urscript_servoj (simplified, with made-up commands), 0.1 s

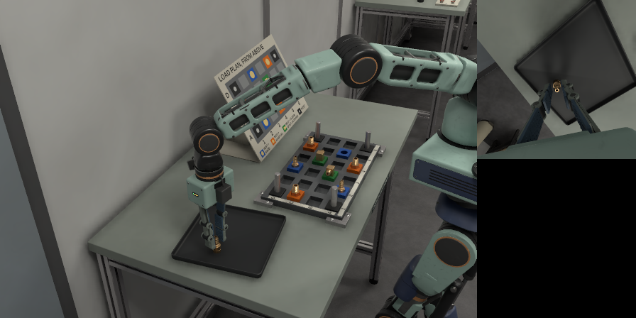R joints -61 67 -7 49 7 64 55, 383 571 51, 0 -1 -100, 1 -100 1, 24. Torso joints 433. Base. Camera -336 1234 871, 59 -62 -53, -74 -67 -4
servoj([-1.0674, 1.1762, -0.1184, 0.8583, 0.1159, 1.1221, 0.9632])
rq_move(210)
set_torso([0.433])
set_base([0.000, 0.000, 0.0000])

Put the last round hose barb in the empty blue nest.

servoj([-1.0676, 1.1709, -0.1176, 0.8725, 0.1167, 1.1080, 0.9614])
rq_move(252)
